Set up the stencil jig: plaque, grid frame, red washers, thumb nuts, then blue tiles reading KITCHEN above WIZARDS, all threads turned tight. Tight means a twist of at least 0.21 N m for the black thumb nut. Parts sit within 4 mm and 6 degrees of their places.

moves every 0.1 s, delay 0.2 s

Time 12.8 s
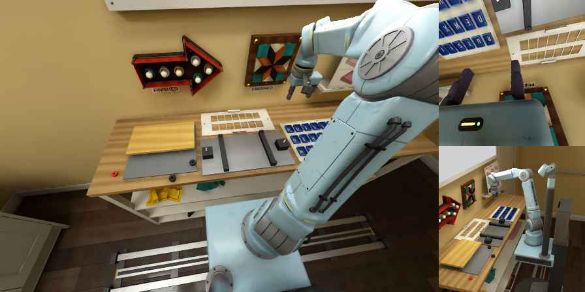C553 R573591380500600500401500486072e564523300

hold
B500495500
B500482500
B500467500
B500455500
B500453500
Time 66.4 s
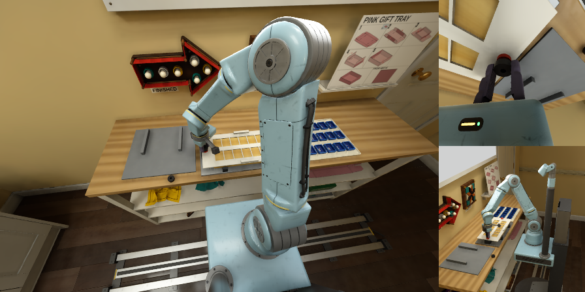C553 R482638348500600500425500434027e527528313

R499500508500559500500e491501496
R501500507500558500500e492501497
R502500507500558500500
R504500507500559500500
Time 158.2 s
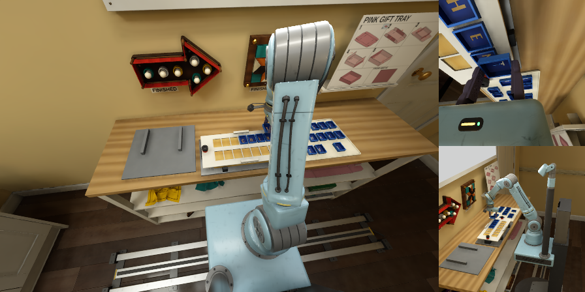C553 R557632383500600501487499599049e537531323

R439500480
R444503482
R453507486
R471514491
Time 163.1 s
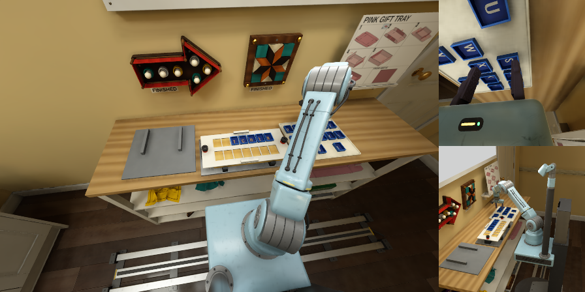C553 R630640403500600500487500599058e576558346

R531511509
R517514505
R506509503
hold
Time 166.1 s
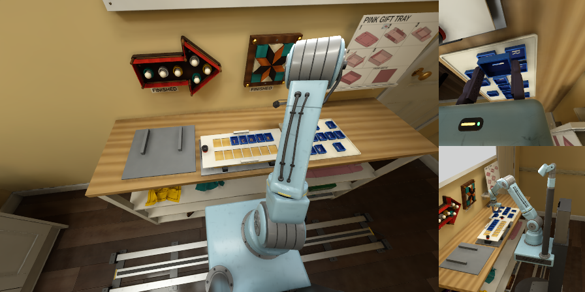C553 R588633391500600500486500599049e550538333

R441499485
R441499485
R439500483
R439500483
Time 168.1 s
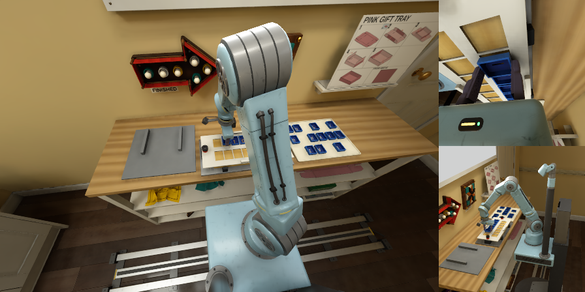C553 R509639369500600500486500599049e515530312

R500504500
R500504500
R500503500
hold
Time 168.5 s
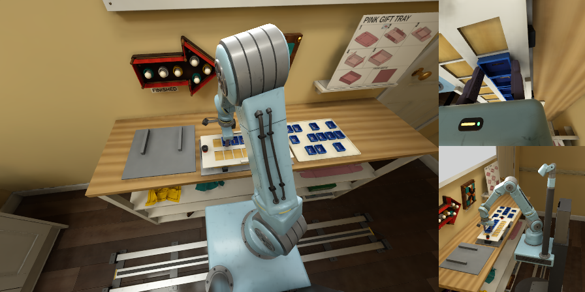C553 R509641369500600500486500599049e514531313

hold
hold
R500500500500500500510
R500500500500500500504
hold
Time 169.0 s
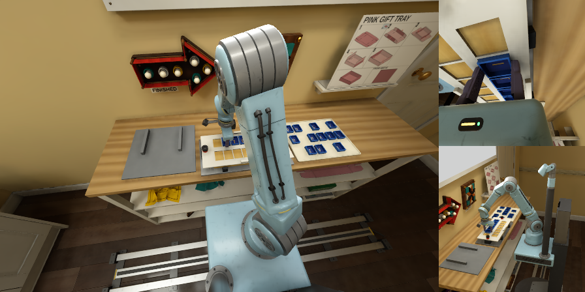C553 R509641369500600500486500599049e514531313

hold
R500494501
R500482501
R511476503500500500504
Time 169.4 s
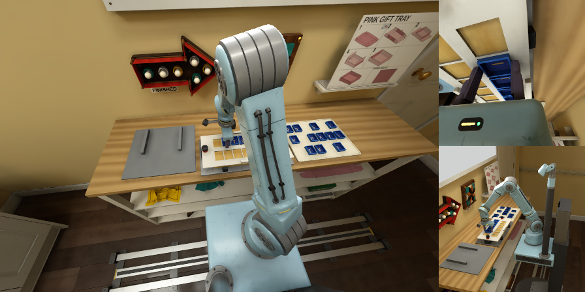C553 R509641369500600500486500599054e514531313

R534481505
R554490508
R563496508
R565500508
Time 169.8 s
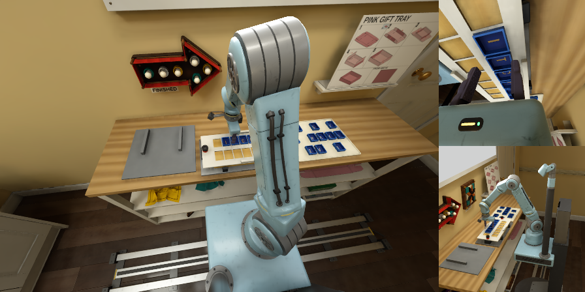C553 R521632372500600500486500599058e522527310

R566501508
R566500509
R565500509
R566500509
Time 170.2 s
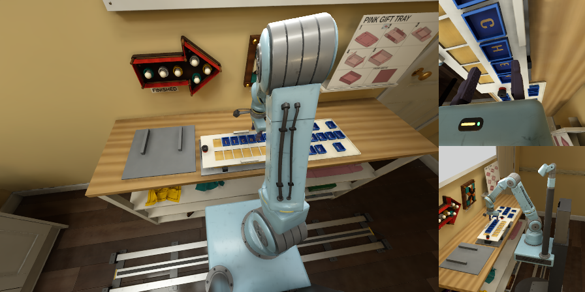C553 R546632375500600500486500599058e531527314

R565500508
R564501508
R565503508
R564505508
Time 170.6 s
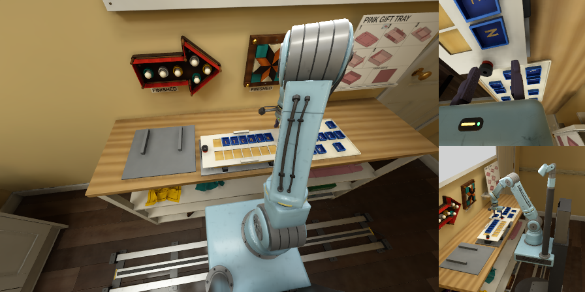C553 R579632379500600500486500599058e546532324

R566506509
R564508509
R565510508
R564511508
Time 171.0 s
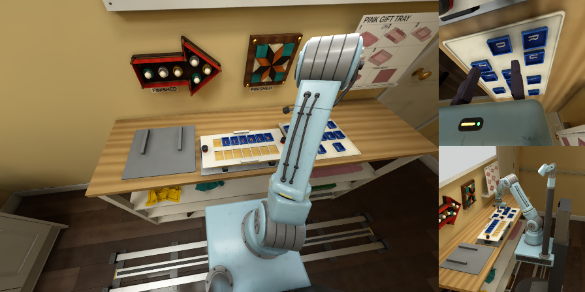C553 R607635383500600500486500599058e561540333

R563511508
R563511509
R562511509
R550511507
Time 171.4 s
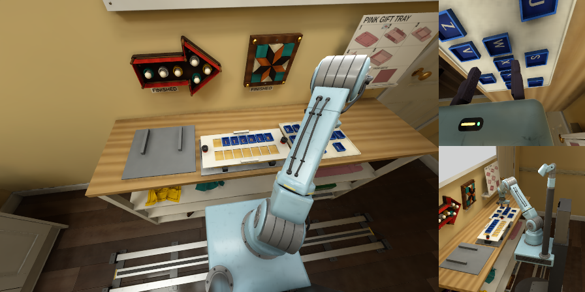C553 R635640387500600500486500599058e579553339

R531514504
R516513503
hold
R501501501
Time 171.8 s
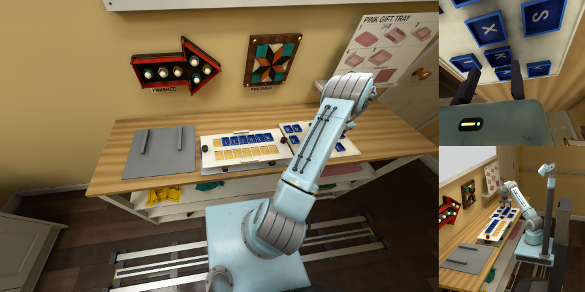C553 R650645389500600500486500599058e591564342

R499500500
hold
R500503500501500500500
R500509500
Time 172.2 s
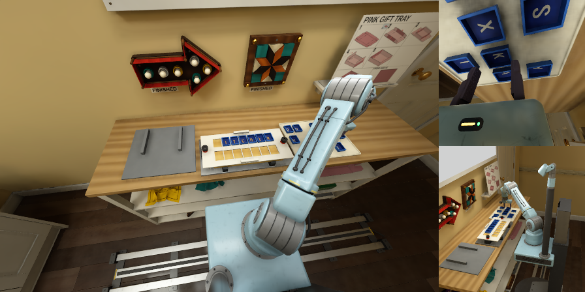C553 R651646389500600500486500599058e591564342

R500514500
R499514501
R499511500500500500489
R500505500
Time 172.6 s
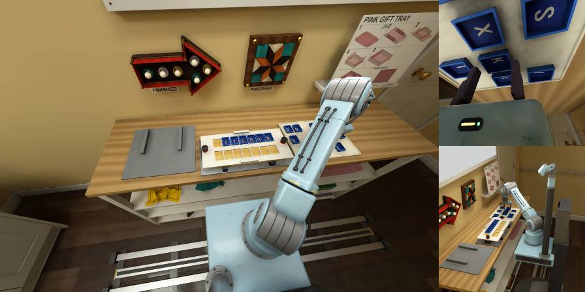C553 R651650389500600501486499599058e592565343

hold
hold
R499494500
R498480500500500500496
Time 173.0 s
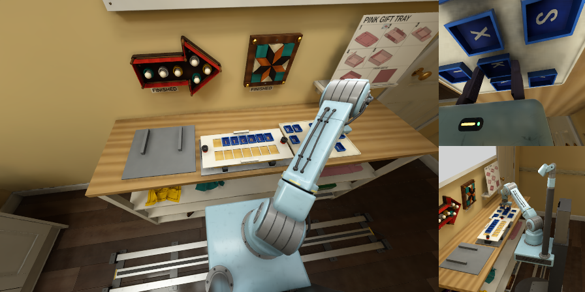C553 R651652389500600501486499599050e592566343

R486472498
R464474495
R446481493
R438485492
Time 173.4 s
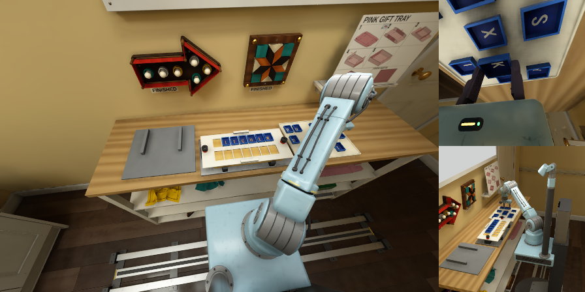C553 R646644388500600501486499599050e589562342

R437488491
R435489491
R435489491
R435490492
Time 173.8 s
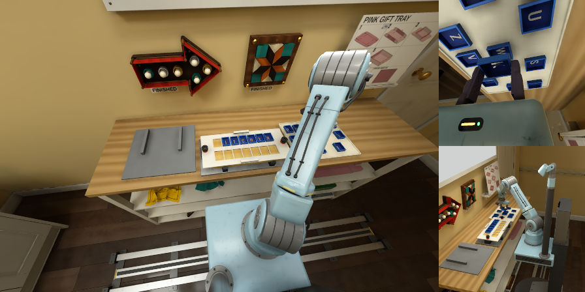C553 R616637384500600501486499599049e567543335

R435492492
R435494491
R436496491
R435497492
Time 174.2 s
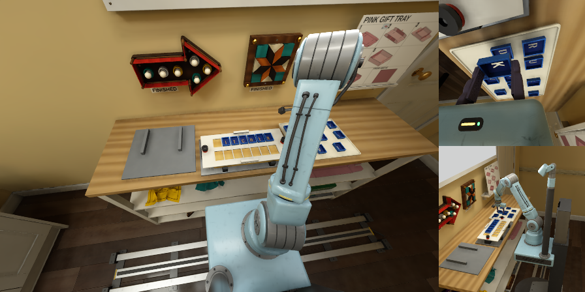C553 R588633380500600501486499599049e550533326

R434499492
R435500491
R436500491
R435500491
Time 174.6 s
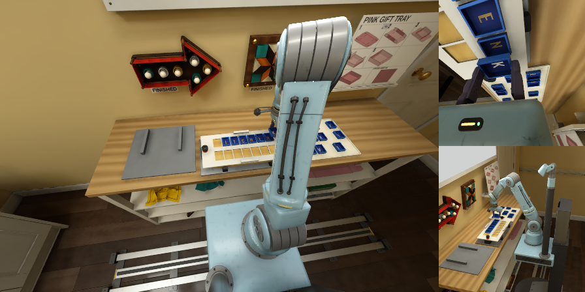C553 R560632376500600501486499599049e537528318

R434500492500500500500
R435500492
R434499492
R436499491
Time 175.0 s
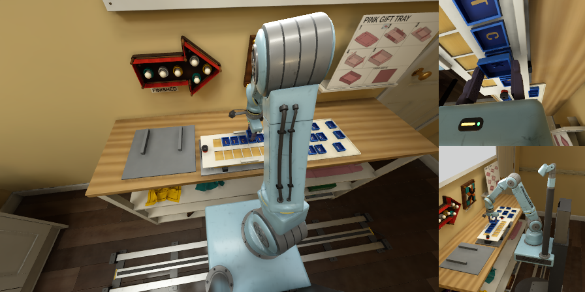C553 R531633372501600501486499599049e526527311

R437501492
R443505493
R457510494
R477516497
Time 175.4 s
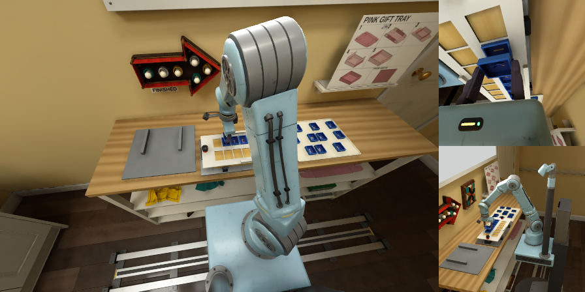C553 R507633369501600501486499599049e518527308

R492516499
R499509500
R500502500
hold
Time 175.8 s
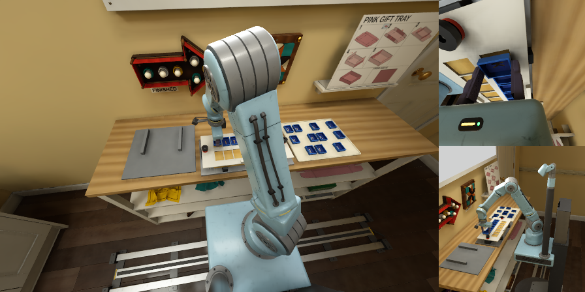C553 R498639368500600501486499599049e510531310

hold
hold
R501501499501500500500
R500503499502500499500
R500504499
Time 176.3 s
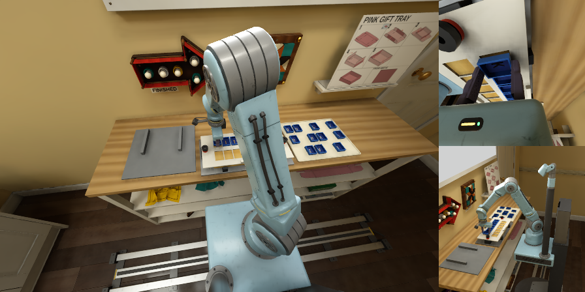C553 R498639368500600501486499599049e510531310

R500505499
R500505500
R500504500
R500502500
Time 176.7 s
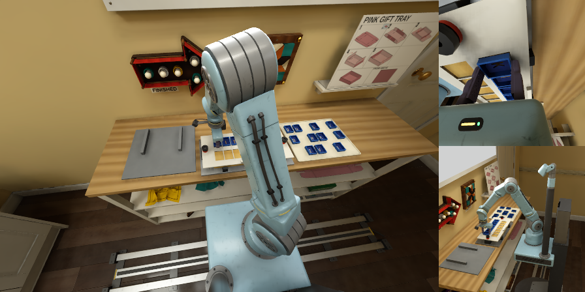C553 R498640367501600503486498599049e509531310

hold
hold
R500500500500500500510
R500500500500500500504
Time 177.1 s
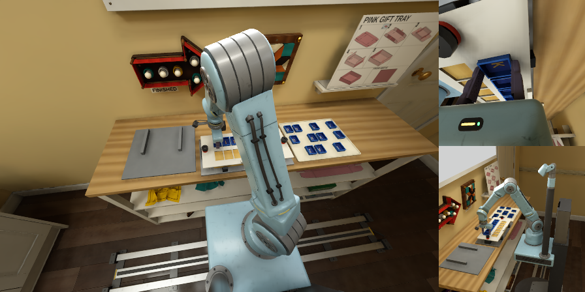C553 R498641367501600502486498599049e509531311

hold
hold
R500498500
R500487501
R504476502500500500504
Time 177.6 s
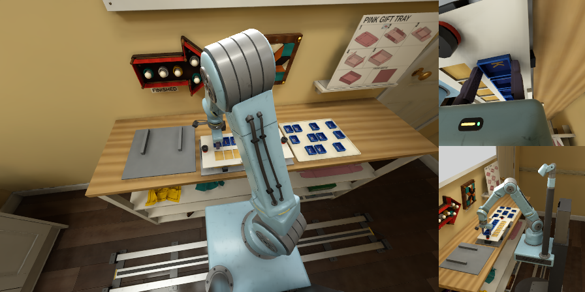C553 R498641367501600502486498599054e509531310

R524478507
R545486513
R559494517
R561498517499500501500
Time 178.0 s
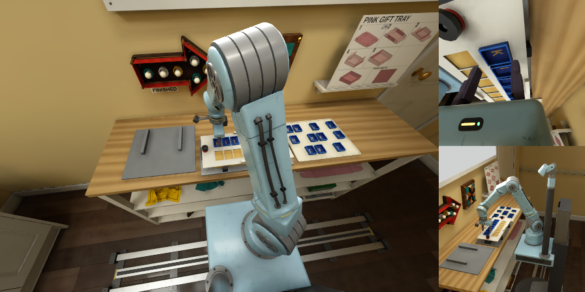C553 R502634369501600503486498599058e513529308

R564500517
R565501517
R564500517
R563500518
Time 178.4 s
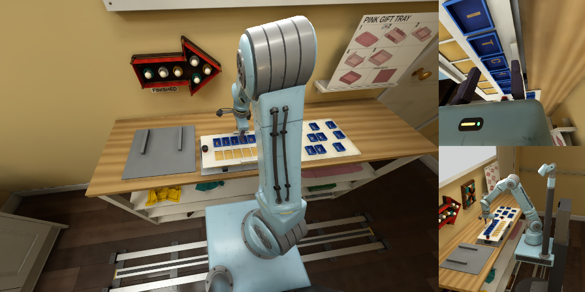C553 R528632376500600501486499599058e524528313

R564500518
R563500517
R564501517499501500500
R564501517
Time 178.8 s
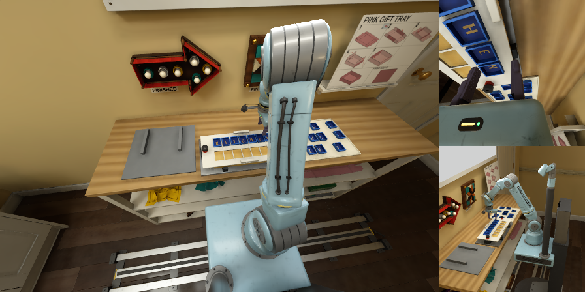C553 R556632384500600502486498599058e535531322

R565503518
R564505518
R563509518
R563511517
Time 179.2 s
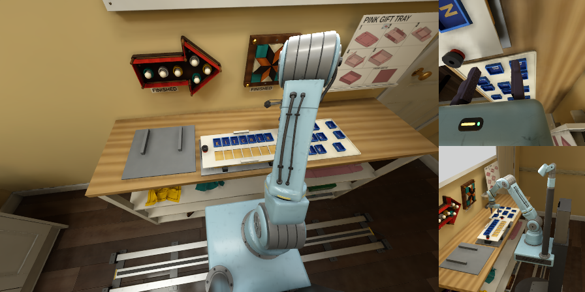C553 R583633392500600500487500599058e549538332

R563512517500500500500
R561513517
R560514517
R555514515
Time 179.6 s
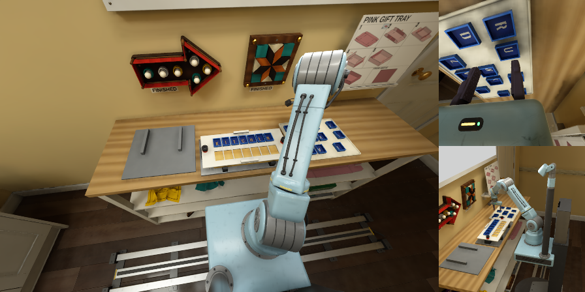C553 R611637399499600500487500599058e565550342

R538515511
R521515506
R507509503
R502503501
